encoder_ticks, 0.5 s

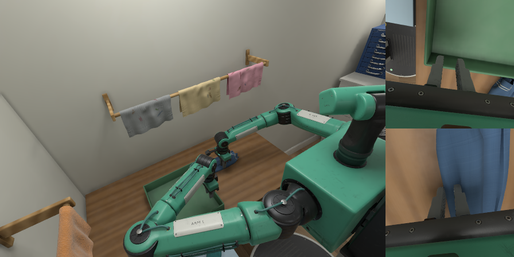R joints 83 2 -101 77 85 -77 -13, 580 102 812, 1 0 -100, 100 -2 0, 16. L joints 94 73 -101 136 85 -84 -29, 397 311 913, 1 0 -100, 100 -2 1, 22. Torso joints 597. Base. Camera -103 559 1730, 74 -32 -60, -48 -87 -13
2991,2073,901,2920,3016,1169,1899,16,3119,2879,898,3590,3019,1092,1722,22,597,0,0,2048

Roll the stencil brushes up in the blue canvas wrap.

2988,2067,904,2892,3018,1168,1877,16,3119,2879,898,3590,3019,1092,1721,22,596,0,0,2048
